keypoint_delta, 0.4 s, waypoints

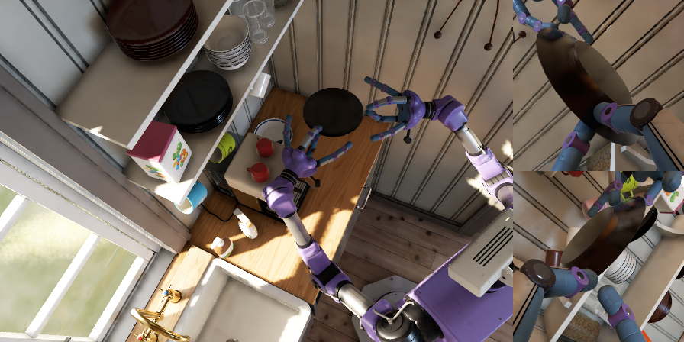R 221 1156 764, -99 -15 2, 15 -99 0, 7, tips 0 -15 176, 116 0 177, 0 12 178, -129 0 171. L 35 1151 689, 55 -3 84, 2 100 3, 0, tips 0 7 177, 115 0 177, 1 -11 178, -118 0 176. Camera 2530, -14 89 43, 99 15 0

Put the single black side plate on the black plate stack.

R508554524499526502496512502t500499502i527500484m500504500r491500493 L501485494492499506492499506t500482488i500500500m499532476r502500501
